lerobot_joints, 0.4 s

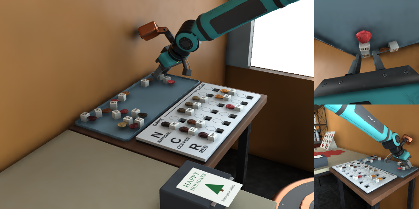R joints 23 2 119 -20 20 27, 698 -293 33, 54 -35 -77, 54 84 -1, 33. Base. Camera 408 996 589, 21 -86 -46, -98 -22 -3
{"j1.pos": 22.6, "j2.pos": 1.9, "j3.pos": 119.4, "j4.pos": -20.3, "j5.pos": 20.1, "j6.pos": 26.9, "grip.pos": 30, "forward.pos": 0.0, "left.pos": 0.0, "turn_left.pos": 0.0}

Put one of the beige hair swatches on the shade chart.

{"j1.pos": 22.6, "j2.pos": 2.0, "j3.pos": 119.5, "j4.pos": -20.4, "j5.pos": 20.0, "j6.pos": 27.0, "grip.pos": 13, "forward.pos": 0.0, "left.pos": 0.0, "turn_left.pos": 0.0}
